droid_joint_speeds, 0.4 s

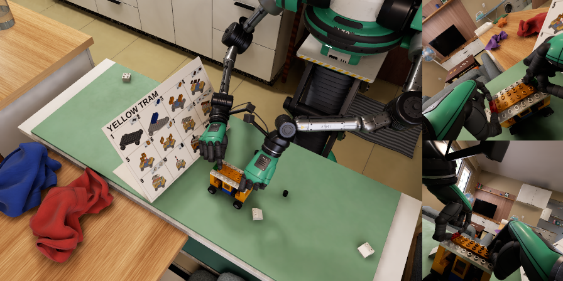R joints 14 34 -25 95 29 -14 25, 586 -152 127, 53 42 -74, 80 6 60, 0, tips 21 44 80, 17 48 125, 6 43 74, -10 40 66, -22 39 60. L joints 65 12 -78 72 32 -63 67, 584 -51 111, 1 -12 -99, -100 3 -1, 16, tips 17 -25 107, 17 -67 108, 6 -45 63, -10 -43 56, -22 -42 51. Torso joints 338. Base. Camera 1112 146 1017, -53 -33 -78, -53 85 0

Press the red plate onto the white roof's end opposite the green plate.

[0.01, 0.00, -0.01, -0.02, 0.01, 0.02, 0.00, 1.00, 0.000, 0.000, 0.000, 0.000, 0.000, 0.000, 0.000, 0.000, 0.000, 0.000, 0.000, 0.000, 0.000, 0.000, 0.000, 0.00, 0.00, 0.00, 0.01, 0.00, 0.00, 0.00, 0.82, -0.002, 0.028, 0.010, -0.004, -0.028, 0.012, 0.000, 0.000, 0.000, 0.000, 0.000, 0.000, 0.000, 0.000, 0.000, 0.000, 0.000, 0.000, 0.000]
